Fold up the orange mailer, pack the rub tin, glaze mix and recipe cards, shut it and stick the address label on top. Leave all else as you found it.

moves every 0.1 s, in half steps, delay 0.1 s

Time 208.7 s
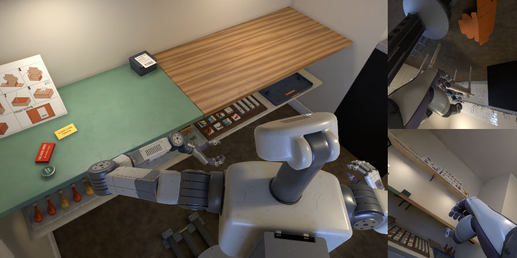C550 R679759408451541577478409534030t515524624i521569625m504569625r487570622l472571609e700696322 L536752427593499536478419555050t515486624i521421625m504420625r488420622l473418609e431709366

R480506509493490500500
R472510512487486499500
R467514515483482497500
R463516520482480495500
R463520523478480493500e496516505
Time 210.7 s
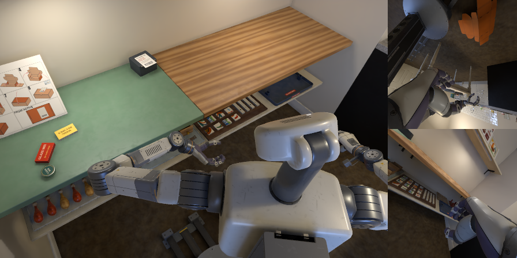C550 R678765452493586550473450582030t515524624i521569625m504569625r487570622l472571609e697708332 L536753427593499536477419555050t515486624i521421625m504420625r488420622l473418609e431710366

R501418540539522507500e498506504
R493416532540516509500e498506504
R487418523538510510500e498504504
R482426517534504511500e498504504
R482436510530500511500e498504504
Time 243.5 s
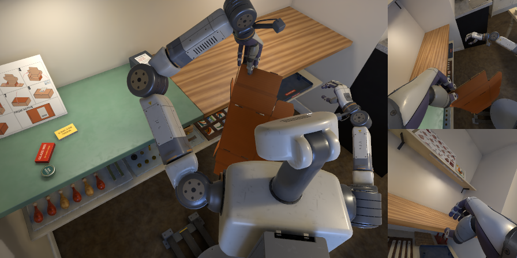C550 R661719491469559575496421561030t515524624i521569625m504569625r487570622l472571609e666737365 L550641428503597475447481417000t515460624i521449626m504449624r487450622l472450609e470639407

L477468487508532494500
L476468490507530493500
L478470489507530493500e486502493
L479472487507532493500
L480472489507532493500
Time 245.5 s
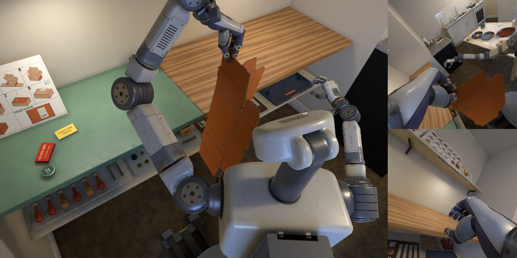C550 R645719499463559572491421560030t515524624i521569625m504569625r487570622l472571609e662737372 L528624420510599489408505461000t515460624i521449626m504449625r487451621l472450609e459644400

B500500565
B500500571
B500500575
B500500576
B500500576
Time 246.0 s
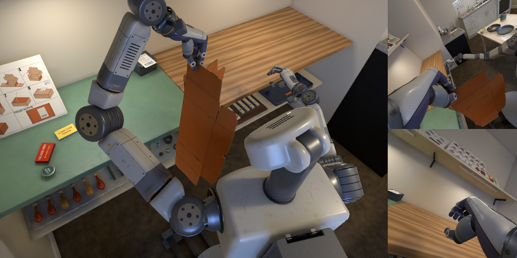C550 R595719515445559560476421556030t515524624i521569625m504569625r487570622l472571609e646737396 L503624408513599492421505438000t515460624i521449626m504449625r487451621l472450609e441644372

Lt501462478i498530482m500505497r502506498 B500500573
B500500569
B500500562
B500500553
B500500544
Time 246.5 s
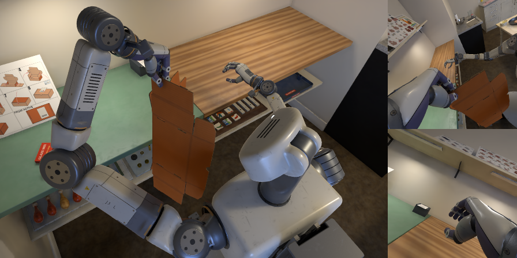C550 R543719517432559544462421548030t515524624i521569625m504569625r487570622l472571609e621737416 L481624390515599495440505420000t515460624i520449626m504449624r488450622l472450609e431644338

B500500533
B500500522
Lt501462479m501506497r501507496 B501500509
B507500501
B520500499
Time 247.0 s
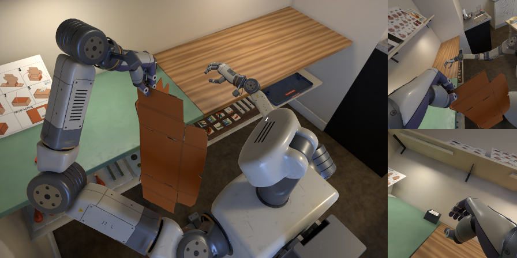C550 R525719515428559537458421544030t515524624i521569625m504569625r487570622l472571609e610737422 L475624383515599497447505415000t515460624i520449626m505449624r488451622l472450609e429644324

B535500500
Lm500505498 B547500501
B555499501
B557499501
B553500500
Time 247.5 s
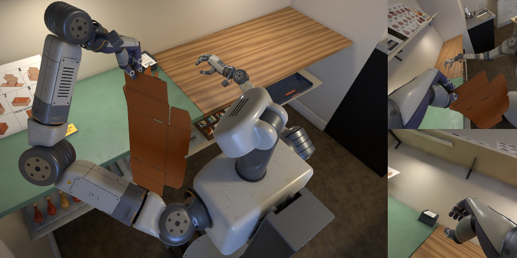C550 R512719534428559537458421544030t515524624i521569625m504569625r487570622l472571609e599737438 L461624402515599497448505415000t515460624i520449626m505449625r487451622l472450609e418644341

B544500500
B532500500
B517500501
L506496491501500502500
hold
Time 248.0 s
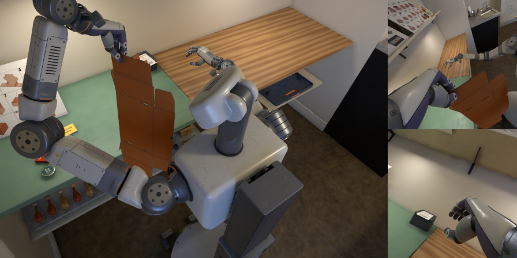C550 R500720550428559537457421544030t515524624i521569625m504569625r487570622l472571609e587737456 L450625418515599496448505415000t515460624i520449626m505449625r487451622l472450609e406644358

hold
hold
hold
hold
hold
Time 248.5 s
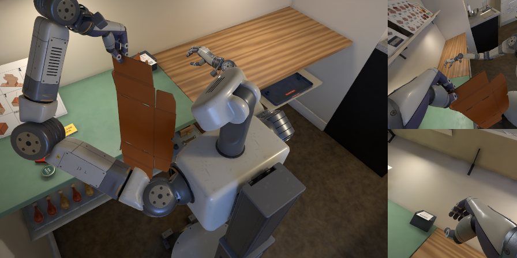C550 R501719548428559537458421544030t515524624i521569625m504569625r487570622l472571609e587737456 L451624417515599497448505415000t515460624i520449626m505449625r487451622l472450609e406644358

hold
hold
hold
hold
R500494500e500494500 L500494500e500494500
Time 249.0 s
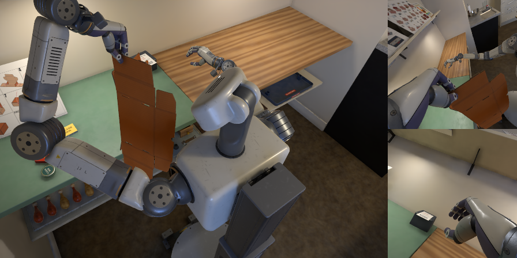C550 R501719548428559537458421544030t515524624i521569625m504569625r487570622l472571609e587737456 L451624416515599497448505415000t515460624i520449626m505449625r487451622l472450609e406644358

R500482500e500482500 L502482499e500482500
R502468499e500470500 L502468499e500470500
R502460499e500460500 L500458500e501460502
R500450500e501454502 L500450500e504452502
R500448500e502454503 L500448500m500506496e504450502
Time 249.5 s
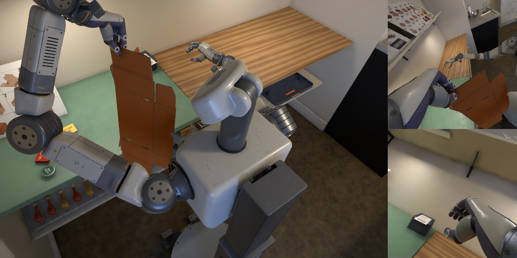C550 R501712548428559537458421544030t515524624i521569625m504569625r487570622l472571609e587731456 L451617416515599497448505415000t515460624i520449626m505449625r487451622l472450609e406638358

R500454500e501456502 L500454500e503456501
R500458500e500458500 L500458500e500458500
R500458500e500458500 L500458500e500458500
R500458500e500458500 L500456500e500458500
R500458500e500458500 L500456500e500458500
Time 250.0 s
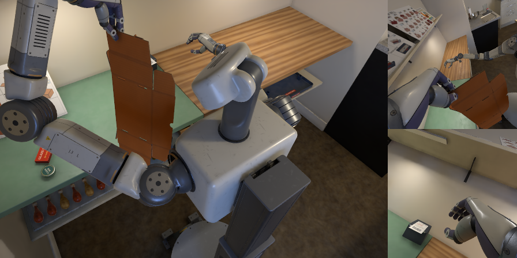C550 R501699548428559537458421544030t515524624i521569625m504569625r487570622l472571609e587719456 L451604416514599497448505415000t515460624i520449626m505449624r487451622l472450609e407626358

R500458500e500458500 L500458500e500458500
R500458500e500458500 L500458500e500458500
R500460500e500460500 L500460500e499460498
R500460500e499460498 L500460500e499460498
R500458500e500458500 L500458500e500458500
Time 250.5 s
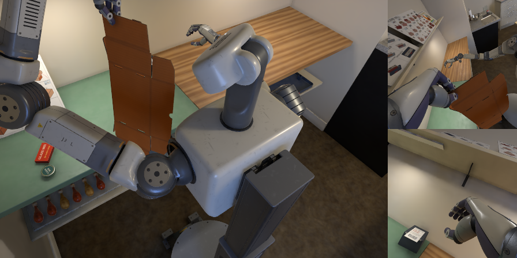C550 R501688548428559537458421544030t515524624i521569625m504569625r487570622l472571609e587708456 L452593416514599497448505415000t515460624i520449626m505449624r487451622l472450609e407614358

R500458500e500458500 L500458500e500458500
R500460500e500460500 L500458500e500460500
R500464500e499462498 L500462500e499462498
R500474500e499464496 L500472500e495468496
R500486500e499478496 L500486500e495482496
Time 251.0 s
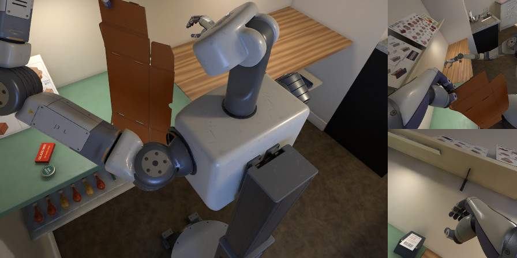C550 R501678548428559537458421544030t515524624i521569625m504569625r487570622l472571609e587697456 L452583417514599497448505415000t515460624i520449626m505449624r487451622l472450609e407604358

L499496498
hold
hold
hold
hold
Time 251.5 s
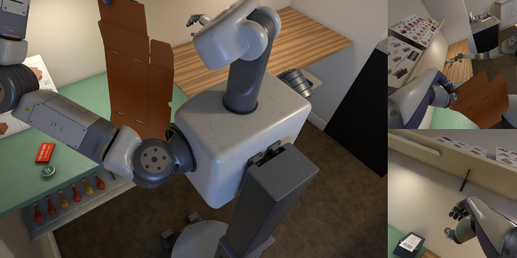C550 R501677549428559537458421544030t515524624i521569625m504569625r487570622l472571609e587695456 L451582416515599497448505415000t515460624i520449626m505449624r487451622l472450609e406601357

R519506475503498501500 Lm500505498
R539514451505494504500
R555522436506492505500
R560522428508492504500 L504500502
R562526424508492504500e543536425 L506506515
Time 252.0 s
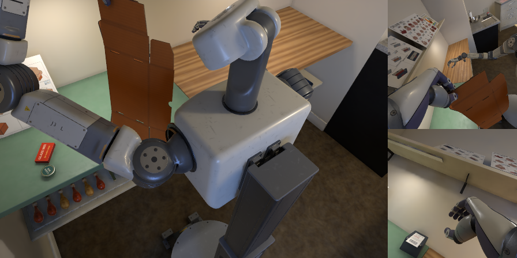C550 R510680538425556537458418539030t515524624i521569625m504569625r487570622l472571609e595699448 L451582416515599497448505415000t515460624i520449626m505449625r487451622l472450609e406601358

R562526424509490506500e534536419 L504516531
R561528427509490506500e527532419 L505524547500498500500
R561528427506490505500e524528418 L508528558
R563528426506490505500e520524416 L510532564498498501500
R562526424508490504500e517520418 L512534567
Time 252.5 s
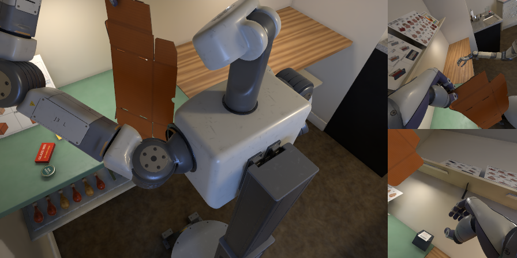C550 R526687518420550534459414530030t515524624i521569625m504569625r487570622l472571609e604708427 L453587427515599496448505415000t515460624i520449626m505449625r487451622l472450609e407603362

R562526424509490506500e514516418 L511536570498498501500t502463480i497530482m500506497
R562526424509490506500e509512421 L510536568
R562528424508490504500e509508421 L508536569500498500500
R562528424506490505500e507502425 L508536569500498500500
R562528424507490507500e506498428 L511536570
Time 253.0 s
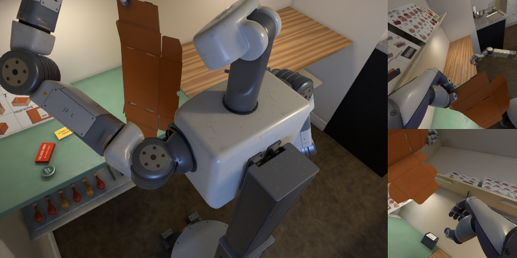C550 R542693498416543532461410520030t515524624i521569625m504569625r487570622l472571609e608712405 L456597446514599495449503414000t515461624i521449626m504449625r487451622l472450609e411606373

R561526427509490506500e505496433 L511536570500498500500
R554524434508490504500e506496445 L511536570
R545520445505492504500e506494455 L511534570500498500500
R527512469 L510534568498498501500
R511506488 L510536568498498501500
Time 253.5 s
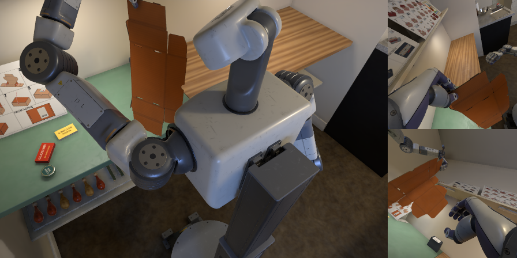C550 R556699481412538528464407511030t515524624i521569625m504569625r487570622l472571609e609711388 L459606464514599494451502413000t515461624i521449626m504449625r487451622l472450609e417608384

R502502499500498500500 L510538571
L510536568500498500500
L511536565
L511534558500498500500
L508534548
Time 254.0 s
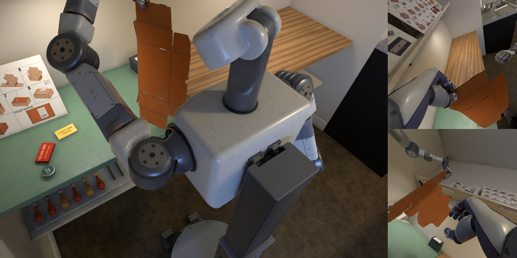C550 R557699480411538527464407511030t515524624i521569625m504569625r487570622l472571609e610710387 L461616482514599493452501412000t515461624i521449626m504449625r487451622l472450609e428610395

L506532537501498502500
L504532531
L505532528
L504532524
L505528518
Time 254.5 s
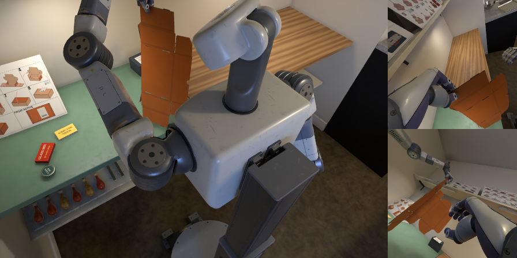C550 R557699480411538527464407511030t515524624i521569625m504569625r487570622l472571609e610710387 L463625492514599493453500412000t515461624i521449626m504449625r487451622l472450609e435613402

L502516511
L501504504
L500500500
hold
hold
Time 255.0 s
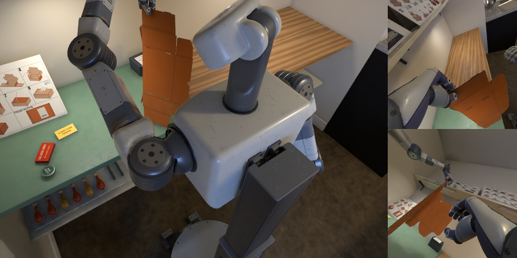C550 R557699480411538527464407511030t515524624i521569625m504569625r487570622l472571609e610710387 L463628494514599493453500412000t515461624i521449626m504449625r487451622l472450609e436615403

L500508500
L502518499498500501500
L502522499
L502520499497500499500
L502512499
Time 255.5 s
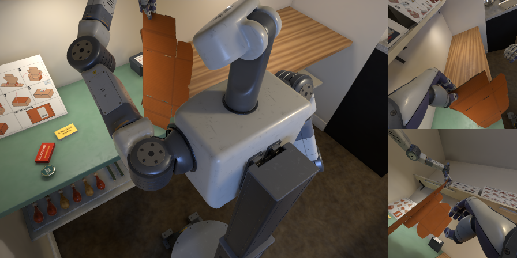C550 R557699480411538527464407511030t515524624i521569625m504569625r487570622l472571609e610710387 L464632493513599492453499412000t515461624i521449626m504449625r487451622l472450609e435617403

L501506497
L493504486e480502485
L486502473e467500479
L480500460
L477498453
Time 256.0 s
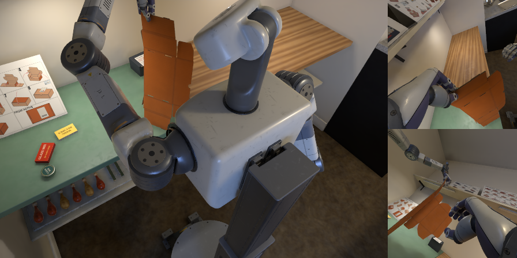C550 R557699480411537527464407511030t515524624i521569625m504569625r487570622l472571609e610710387 L462632490513599492453499412000t515461624i521449626m504449624r487451622l472450609e432617401

L475498449
L477498448500500500500
L477500448
L476500446502500499500
L476502446503500498500
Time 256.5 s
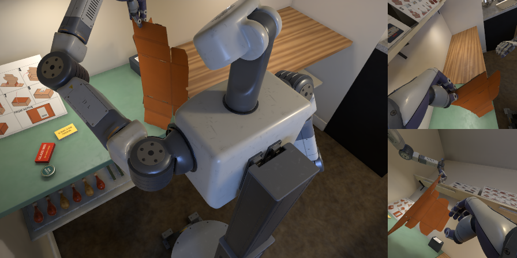C550 R557699480411537527464407511030t515524624i521569625m504569625r487570622l472571609e610710387 L456631476513599493453500412000t515461624i521449626m504449624r487451622l472450609e419620391

L474502448502500496500
L474504448502502496500e463512453
L476504446
L477506448502500499500
L477506448503500498500
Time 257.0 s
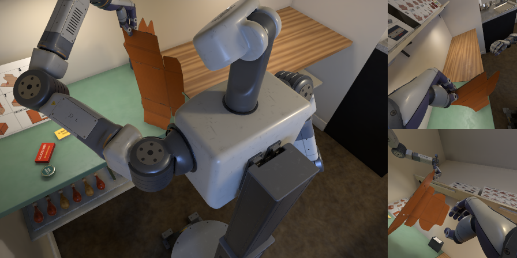C550 R557699480411537527464407511030t515524624i521569625m504569625r487570622l472571609e610711387 L450631462515599496453504412000t515461624i521449625m504449624r488451621l472450609e409624378

L475508449505500497500
L475508449505500497500
L474510448505500497500
L475510449505500497500
L475510449505500497500
